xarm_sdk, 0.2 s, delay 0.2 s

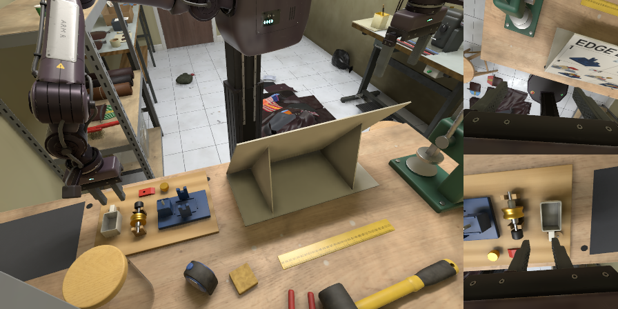R 332 -627 970, 0 1 -100, -21 -98 -1, 36. L 463 128 1185, 0 0 -100, 0 -100 0, 110. Base. Camera 799 -480 1466, -65 28 -71, 44 89 -6
right.set_servo_cartesian([332.1, -626.5, 970.4, -179.4, 0.3, -12.2])
right.set_gripper_position(277)
left.set_servo_cartesian([462.8, 128.5, 1184.6, -179.9, 0.1, 0.0])
left.set_gripper_position(850)
base.move(0.0, 0.0, 0.0)

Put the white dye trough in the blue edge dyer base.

right.set_servo_cartesian([320.8, -649.0, 948.6, -179.8, 0.2, -13.1])
left.set_servo_cartesian([462.7, 128.9, 1184.5, -179.9, 0.1, 0.0])
base.move(-0.1, 0.2, 0.0)
